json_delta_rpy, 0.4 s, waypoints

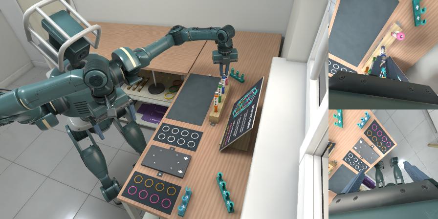R 416 -17 1100, 0 0 -100, 0 -100 0, 110. L 312 594 938, 0 1 -100, 60 80 1, 15. Base. Camera 955 -133 1638, -63 35 -69, 59 80 -13

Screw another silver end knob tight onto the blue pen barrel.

{"right": {"position": {"x": 0.0, "y": 0.2, "z": -0.1}}, "left": {"position": {"x": -0.1, "y": -0.1, "z": -1.0}, "rotation": {"roll": 0.0, "pitch": 0.0, "yaw": -55.2}, "grip": 0.00}, "base": {"forward": -0.1, "left": 0.0, "turn_left": 0.0}}
